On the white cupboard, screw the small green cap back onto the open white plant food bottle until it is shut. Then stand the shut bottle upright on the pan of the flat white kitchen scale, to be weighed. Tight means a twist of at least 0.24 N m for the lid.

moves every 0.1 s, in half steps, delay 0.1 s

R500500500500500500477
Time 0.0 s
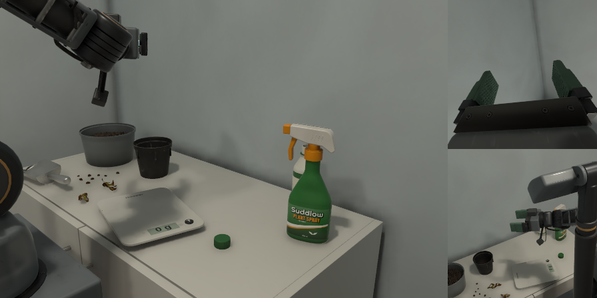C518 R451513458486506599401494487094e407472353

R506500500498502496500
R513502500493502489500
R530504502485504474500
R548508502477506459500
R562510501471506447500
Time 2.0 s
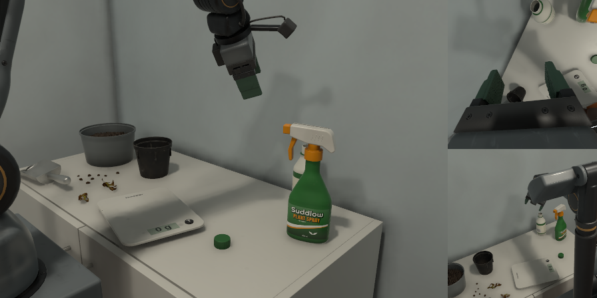C518 R522535457535587534500536407071e440473385

R605568497453480484500
R592572499462484489500
R568564500474488494500
R540546502487492497500
R516524500496496499500
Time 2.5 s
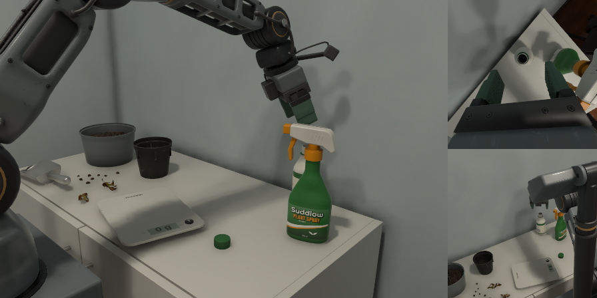C518 R546552457541591508517501401071e460486401

R503510500
hold
hold
R500502500500500500473
R503510503
R505520504
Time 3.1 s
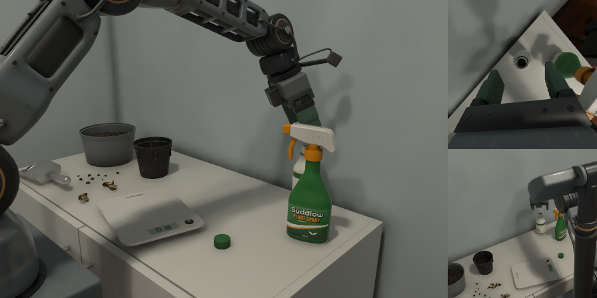C518 R547554457541591508518500402071e463489402

R509536508
R515546507500498500500
R518546507
R516538503
R512526502
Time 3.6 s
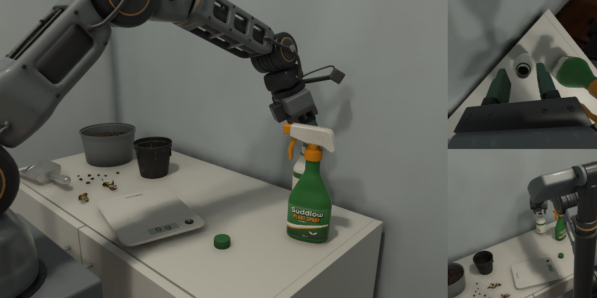C518 R550565459541591508519500402044e467494405

R507516501
hold
hold
hold
hold
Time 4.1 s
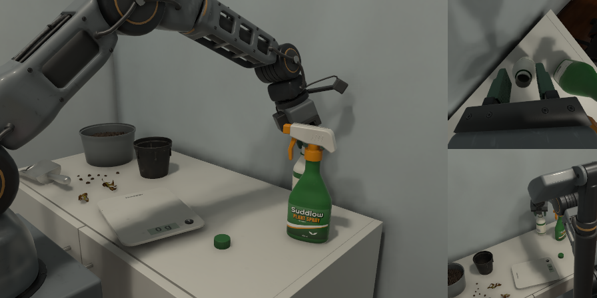C518 R552567459541591508519500402044e468495406

R500500500500500500460
R500500500500500500460
R500500500500500500460
hold
hold
R500500500500500500465
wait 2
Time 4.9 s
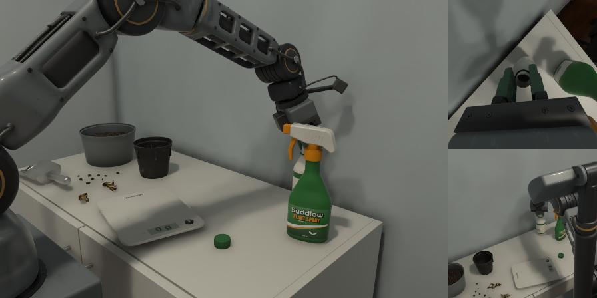C518 R552567459541591508519500402025e468495406

R500498500
R497490500
R490480502500498500500
R468470504500496500500
R445468506500492500500
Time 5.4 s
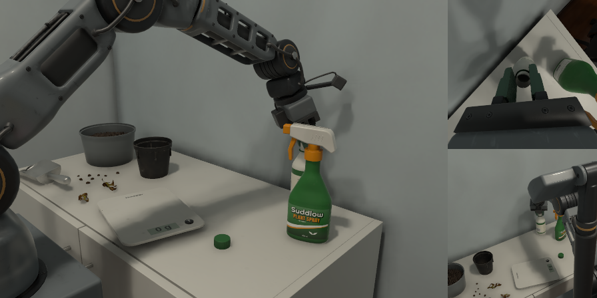C518 R549564459541591509520500402024e466492405

R424472506500490500500
R412484504500490500500
R409494502500488500500
R409498499500488500500
R410502497500488500500
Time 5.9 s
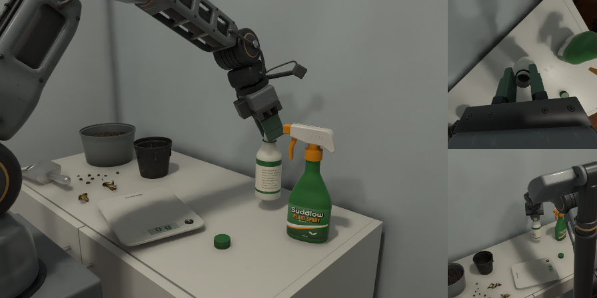C518 R526561460541590513530500405024e451481399

R412508496500488500500
R423518495499490502500
R440524494499492502500
R464524496
R481522497502496501500
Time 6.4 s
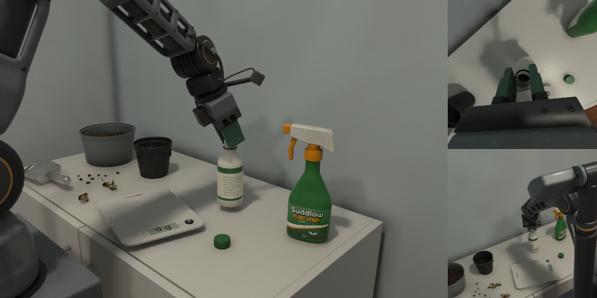C518 R509565459539591516538500407024e443477395

R494514498
R500508497500500500500
hold
R500500500
hold
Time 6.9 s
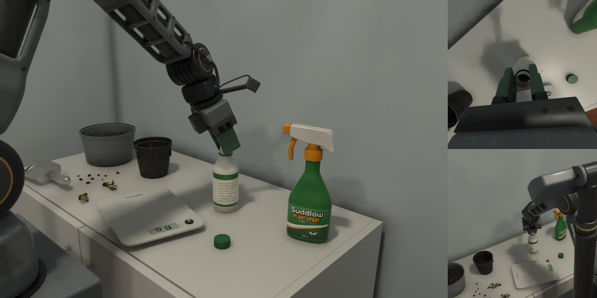C518 R507568459539590517539500408024e443477396

hold
R500502500500500500540
R500502500500500500540
R500502500500500500540
R500502500500500500540
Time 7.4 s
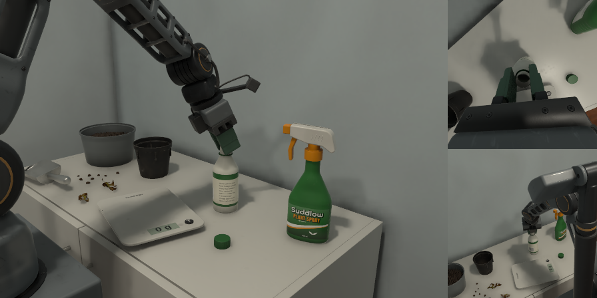C518 R507568459539590517539500408024e443477396

R500502500500500500540
R500502500500500500540
R500502500500500500540
R500500500500500500540
R500500500500500500535
hold
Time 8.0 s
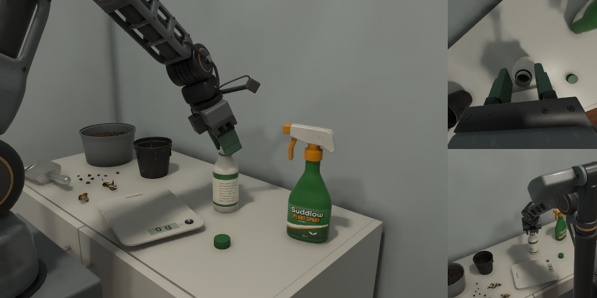C518 R507568459539591516539500408045e443477396

hold
hold
hold
hold
R497492497
R492478494502502501500
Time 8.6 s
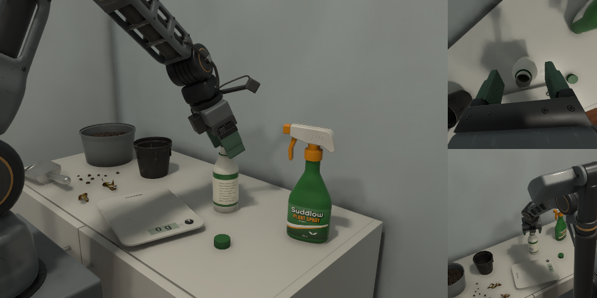C518 R507568459539591516539500408071e443476396

R488460477
R485442453498498499500
R485442427490482499500
R491454409479460503500
R498476404472444508500
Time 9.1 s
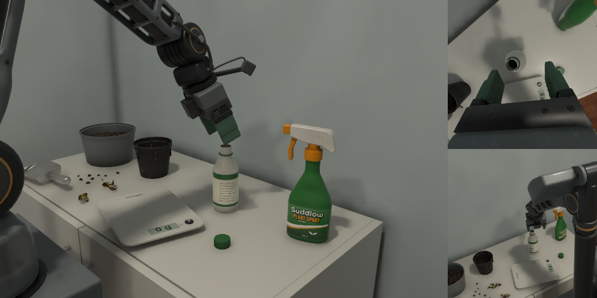C518 R504557449539591516543498410071e436472385

R501496412468438513500
R502512426470436517500
R503524437472436518500
R504534446476434519500
R502540452478432520500
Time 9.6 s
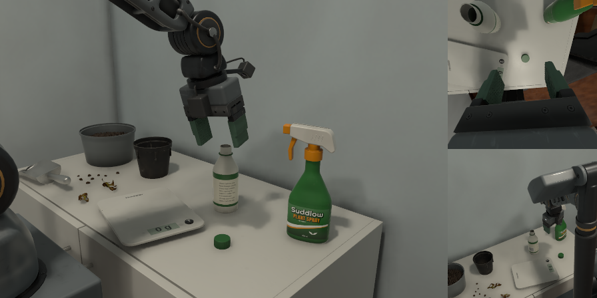C518 R504557426518598508588488454071e435471378

R502556457482434519500
R504574464487436518500
R504590477491450514500
R502598494495474506500
R499584504
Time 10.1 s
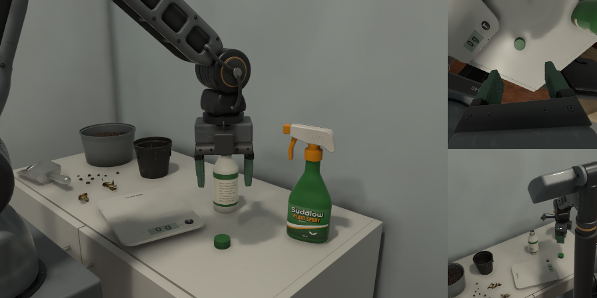C518 R505576417500600500600500507071e449475385

R499558507500498500500
R499530507500498500500
hold
R502500501
hold
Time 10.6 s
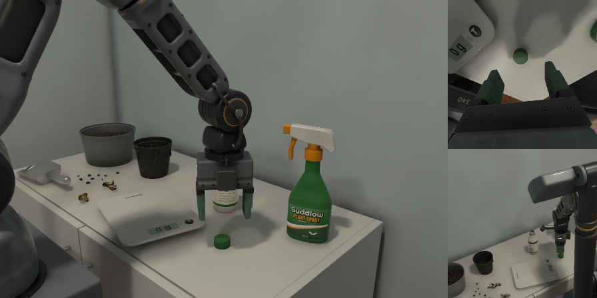C518 R505587419500600500600500509071e453478388

hold
R499512502500500500476
R495524503
R495540503
R497548503
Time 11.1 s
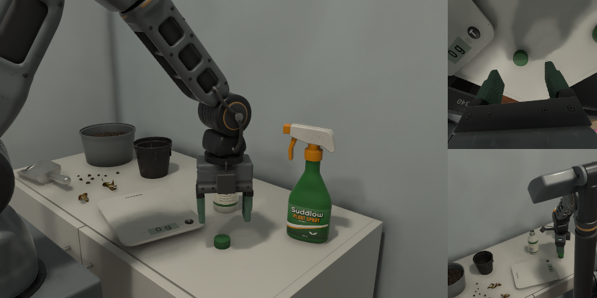C518 R504590419500600500600500509071e454479389

R499550502
R499544502
R497532500
R500518500
R500508500
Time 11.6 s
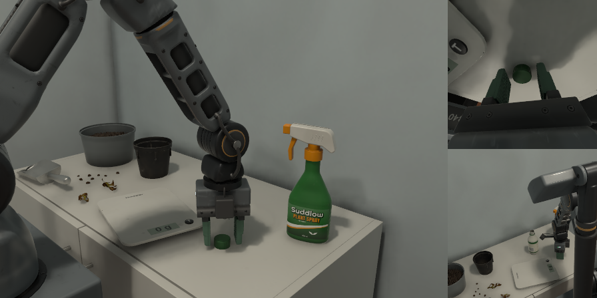C518 R504602420500600500600500509047e461484394

hold
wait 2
R500500500500500500460
R500500500500500500460
R500500500500500500460
hold
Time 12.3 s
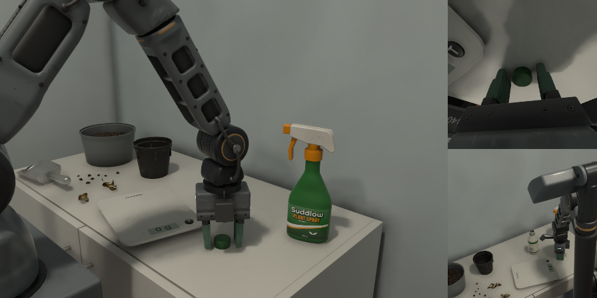C518 R504602420500600500600500509037e462484394

R500500500500500500463
hold
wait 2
R500492500
R500478500
R500456503500498500500
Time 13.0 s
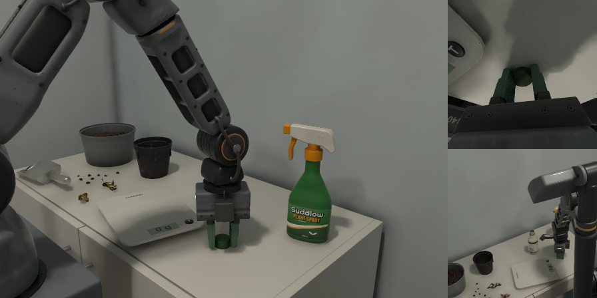C518 R504601420500600500600500509030e460483393

R500428506501494498500
R501404511502482494500
R502392520506466487500
R504396527510452479500
R504412532511446475500
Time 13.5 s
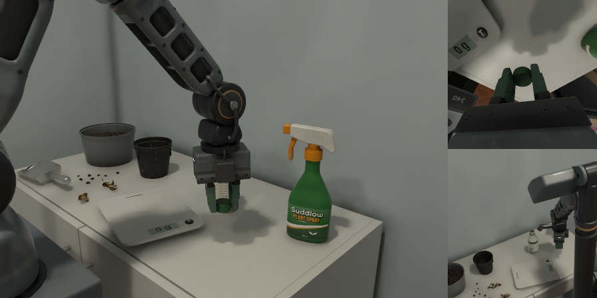C518 R504581422505600503597495522030e448476387

R503430534510442472500
R504444535507440470500
R504452535505440470500
R502460538502440470500
R502466538498440472500
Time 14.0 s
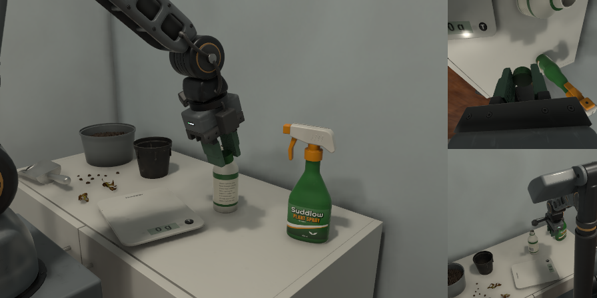C518 R505563431525595518567469567030e435471379

R500472540492440475500
R501478543487438478500
R498486546484438481500
R498494548483438483500
R497502553482438484500
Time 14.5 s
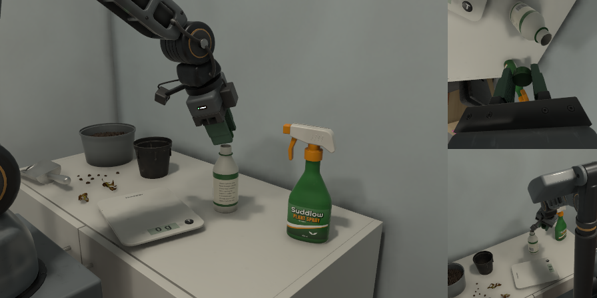C518 R505556442532591528512467594030e433471379

R496514554485446487500
R497524553492462491500
R498524540497478495500
R499518523498490499500
R499508510
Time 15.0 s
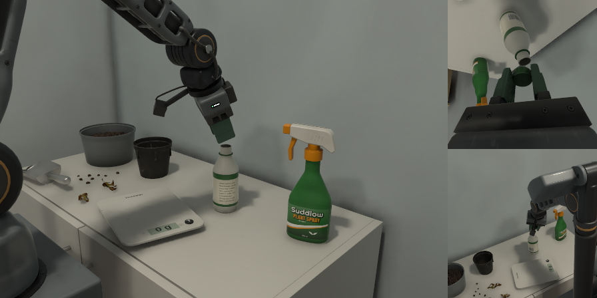C518 R504560456529591530469479593030e439473388

hold
hold
hold
R500510500
R500520503
R502520504
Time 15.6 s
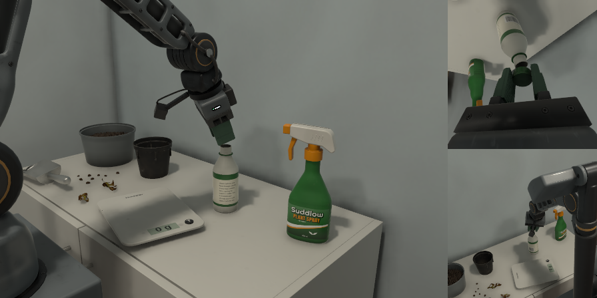C518 R504561457529591531469478593030e440474389

R502514504
R503508503496500505500
R505504504491500508500
R506504505483500514500
R505504504476500522500
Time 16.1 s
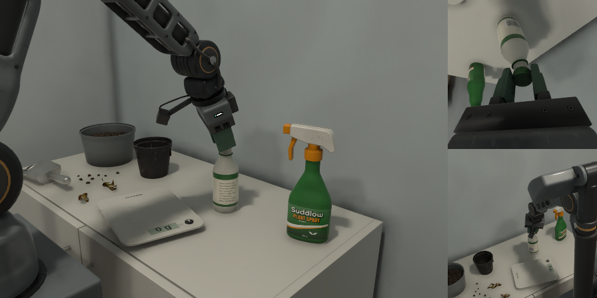C518 R505565458525593526470482594030e444476393

R503504503472500526500
R502506501474500525500
R500508500476500522500
R500510500479500519500
R500512500487500512500
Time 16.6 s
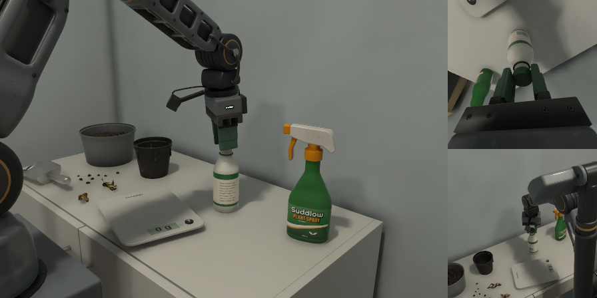C518 R505566458503600504472498596030e452482402

R498514499
hold
hold
hold
R498514499500516500500
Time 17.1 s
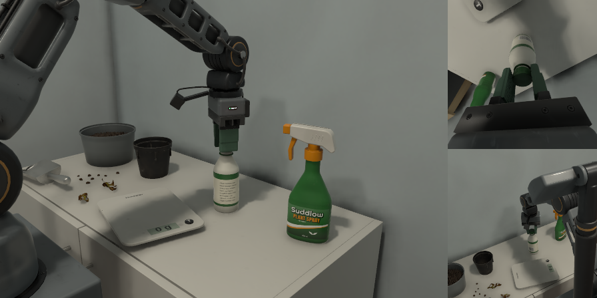C518 R505568458500600500472500596030e453483403

R498518499500536500500
R498518499500568500500
R500518500499598502500
R498518499500612500500
R498518499500614500500
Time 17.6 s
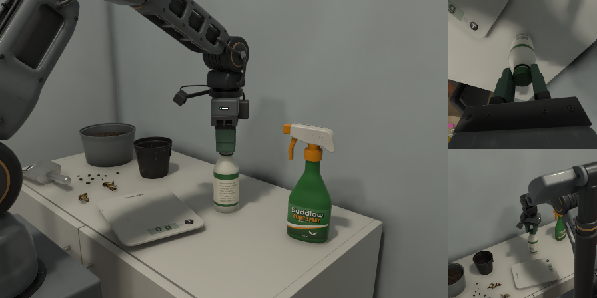C518 R505568459500600500528500596030e453483403

R498518499500616500500
R500518500500616500500
R500518500500614500500
R500518500502614501500
R498518499502616501500
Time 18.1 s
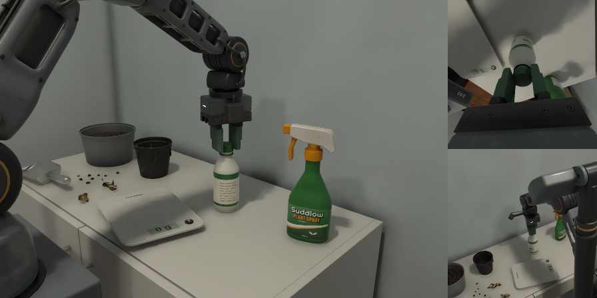C518 R506568459500600500597500523030e453483403

R498518499500616500500
R498518499500616500500
R500520497500616500500
R500520497500616500500
R500520497500614500500
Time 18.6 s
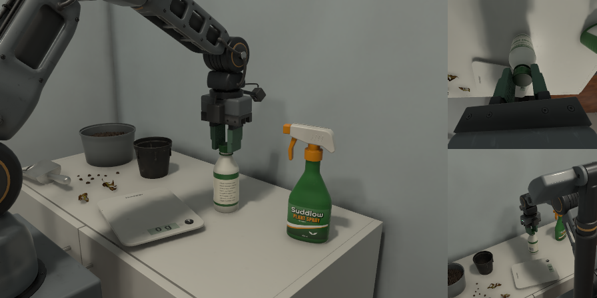C518 R506568459500600500575500434030e453483403

R498520499500614500500
R498520499500616500500
R498526499500616500500
R498532499500614500500
R497538497500614500500
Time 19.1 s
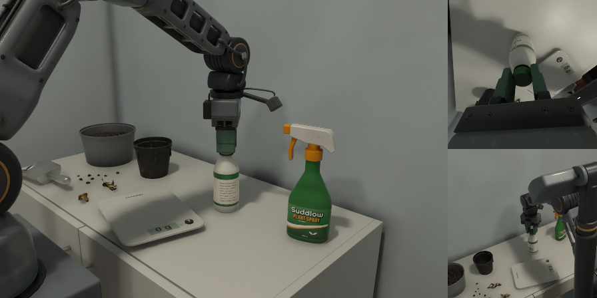C518 R506568458500600500480500402030e453484403

R497546497500616500500
R497548497499616502500
R503502503500496500500
hold
hold
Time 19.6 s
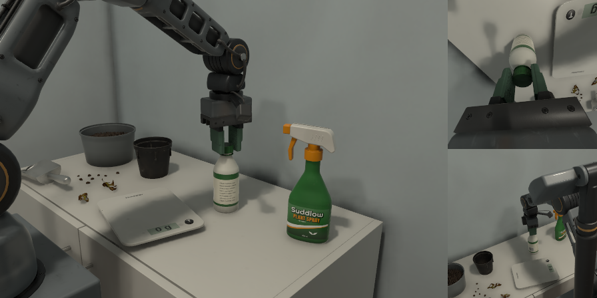C518 R506568459501600501426501433030e453484403

R498500499500500500500
hold
hold
R498506499500500500500
R495514496499500502500
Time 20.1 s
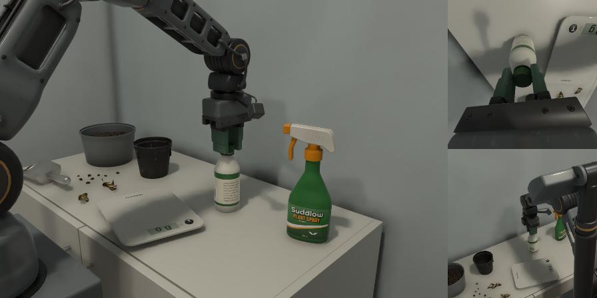C518 R506569459501600501427501431030e453484403

R495522496499508502500
R495530496499520502500
R496534499497534503500
R496536499497548503500
R497538500499556502500
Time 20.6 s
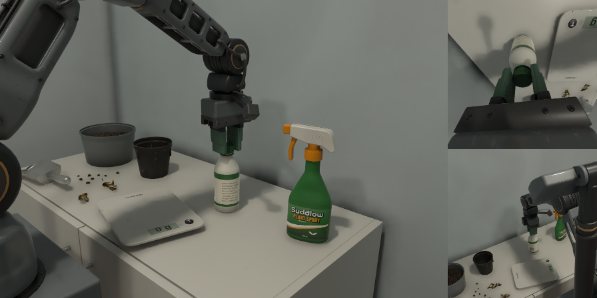C518 R506569458500600501416501445030e453483403

R497538500499558502500
R498538499499556502500
R498538499499552502500
R498538499497548503500
R498538499497542503500
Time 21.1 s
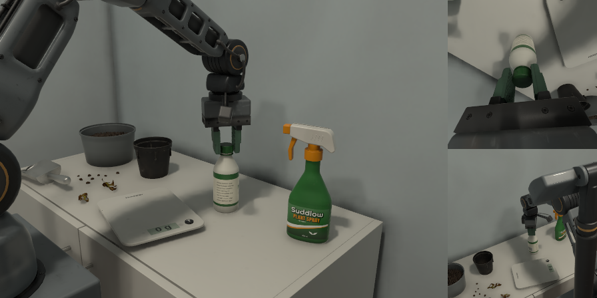C518 R506569458501600501401501487030e453483403

R498538499497530503500
hold
hold
R498540499497508503500
R498542499497516503500
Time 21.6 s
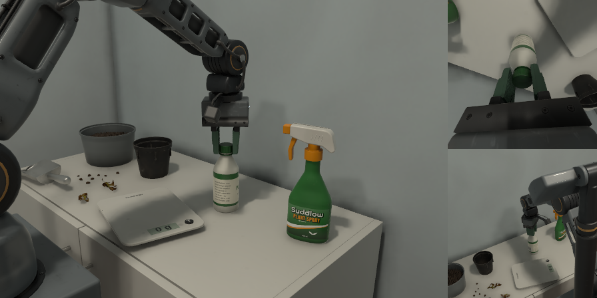C518 R506569458501600501400501508030e453484403

R498542499497524503500
R498544499497530503500
R497546497497536503500
R497546497497538503500
R498546496497538503500
